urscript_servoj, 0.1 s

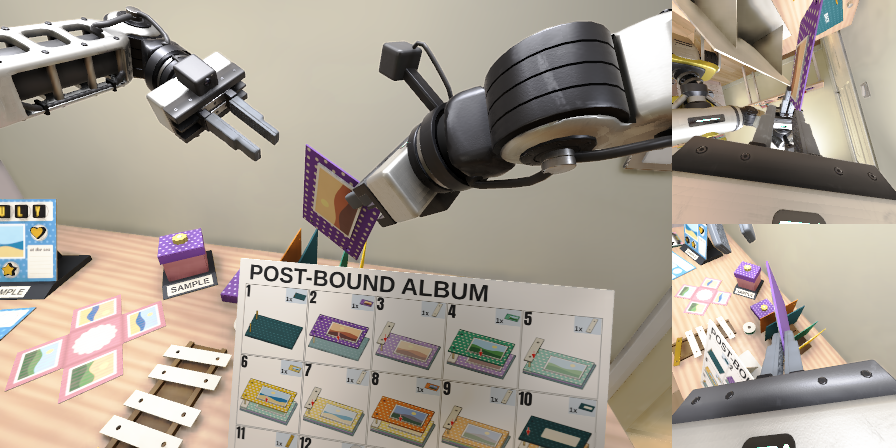R joints 140 45 -115 129 -105 47 45, 445 -68 1134, 71 40 -59, 65 -69 32, 4. L joints 112 19 -103 43 -11 101 68, 497 53 1190, -42 -75 -50, 64 -64 42, 24. Torso joints 376. Base. Camera 130 -8 1275, 87 -8 -49, -9 -100 0
servoj([2.4412, 0.7839, -2.0084, 2.2533, -1.8381, 0.8271, 0.7867]) # right
rq_move(245) # right
servoj([1.9497, 0.3336, -1.7904, 0.7423, -0.1966, 1.7658, 1.1867]) # left
rq_move(199) # left
set_torso([0.376])
set_base([0.000, 0.000, 0.0000])

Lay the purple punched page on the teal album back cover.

servoj([2.3719, 0.9129, -2.0467, 2.1724, -1.7506, 0.7156, 0.6621]) # right
rq_move(255) # right
servoj([1.9301, 0.3359, -1.7302, 0.7216, -0.2445, 1.7871, 0.9063]) # left
